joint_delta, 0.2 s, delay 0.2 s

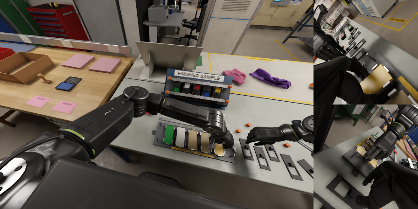R joints 81 86 -101 100 125 -67 -92, 379 -379 932, 0 0 -100, -3 100 0, 14, tips 13 21 104, 13 58 105, 6 37 62, -8 34 56, -18 33 50. L joints 71 -6 -97 88 64 -48 8, 350 -239 907, 4 0 -100, 0 100 0, 35, tips 12 -15 105, 19 -63 106, 6 -63 106, -9 -36 47, -18 -35 43. Torso joints 763. Base. Camera 127 14 1427, 60 14 -79, 22 -97 0

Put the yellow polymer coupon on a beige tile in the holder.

R480490485490504528477501t500500500i500500500m500500500r500499500l500500500 L486502512501490487493499t500501500i500499500m500499500r500500500l500500500 B500500500
